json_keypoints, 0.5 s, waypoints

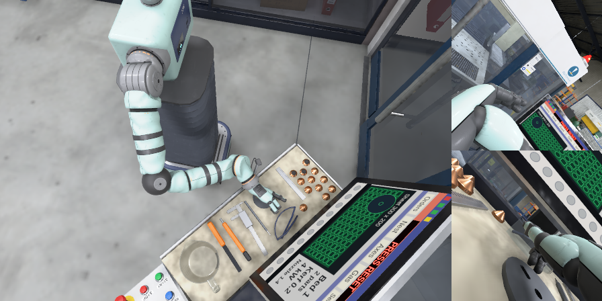R 478 -454 -14, 40 -31 -86, 68 -53 51, 0, tips 54 80 67, 19 59 83, 4 61 88. L 334 87 498, 6 -100 8, -99 -5 14, 81, tips 13 10 103, 18 -89 104, 3 -89 105. Camera 357 -670 1111, -7 33 -94, 98 21 0
{"right": {"points": [430.6, -415.9, 88.9, 471.7, -448.3, -19.5, 485.2, -458.9, -9.4], "thumb": [54.2, 80.4, 66.9], "index": [19.4, 59.0, 83.5], "middle": [4.2, 60.9, 88.1]}, "left": {"points": [327.1, 206.4, 488.5, 284.6, 84.5, 504.8, 384.0, 89.4, 490.6], "thumb": [12.7, 10.2, 103.3], "index": [17.8, -89.0, 104.3], "middle": [3.4, -89.5, 105.3]}}

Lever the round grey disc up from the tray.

{"right": {"points": [400.9, -393.1, 83.4, 441.5, -424.9, -25.5, 455.1, -435.5, -15.4], "thumb": [54.2, 80.6, 66.7], "index": [18.5, 58.4, 83.6], "middle": [4.1, 59.9, 88.1]}, "left": {"points": [326.7, 206.9, 488.6, 284.2, 85.0, 504.9, 383.7, 89.9, 490.8]}}
